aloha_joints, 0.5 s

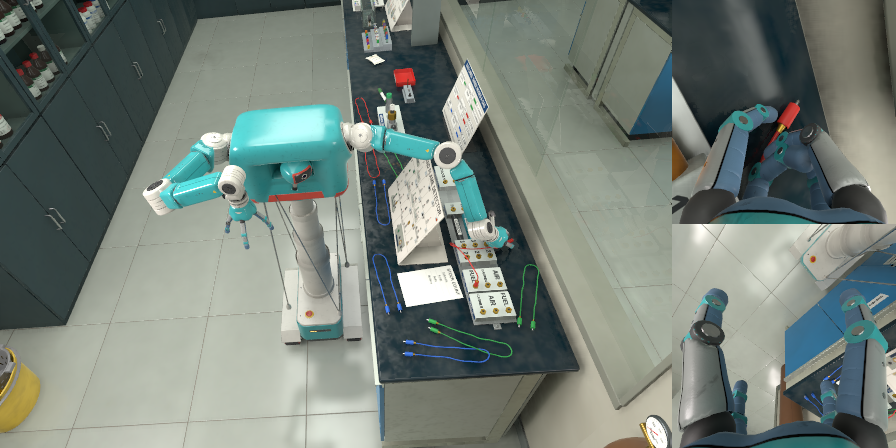R joints 89 43 -52 103 102 -110 -8, 400 -121 1186, 0 0 -100, 0 100 0, 126, tips 0 -73 123, 72 0 123, 0 72 123, -72 0 123. L joints 50 83 -101 65 -113 58 137, 281 809 866, -25 65 -72, -43 59 68, 0, tips 0 -15 99, 18 0 125, 0 17 75, -18 0 125. Torso joints 515. Base. Camera 1345 229 2226, -67 -5 -74, 3 100 -8
[0.864, 1.446, -1.757, 1.127, -1.976, 1.016, 2.394, 0.00, 0.000, -0.015, 0.099, 0.018, 0.000, 0.125, 0.000, 0.017, 0.075, -0.018, 0.000, 0.125, 1.560, 0.749, -0.905, 1.803, 1.780, -1.917, -0.143, 1.00, 0.000, -0.073, 0.123, 0.072, 0.000, 0.123, 0.000, 0.072, 0.123, -0.072, 0.000, 0.123, 0.515, 0.000, 0.000, 0.000]

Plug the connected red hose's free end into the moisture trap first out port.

[0.888, 1.478, -1.764, 1.201, -2.024, 1.062, 2.430, 0.00, 0.000, -0.023, 0.085, 0.018, 0.000, 0.125, 0.000, 0.017, 0.084, -0.018, 0.000, 0.125, 1.560, 0.751, -0.904, 1.804, 1.781, -1.917, -0.143, 1.00, 0.000, -0.073, 0.123, 0.072, 0.000, 0.123, 0.000, 0.072, 0.123, -0.072, 0.000, 0.123, 0.514, 0.000, 0.000, 0.000]
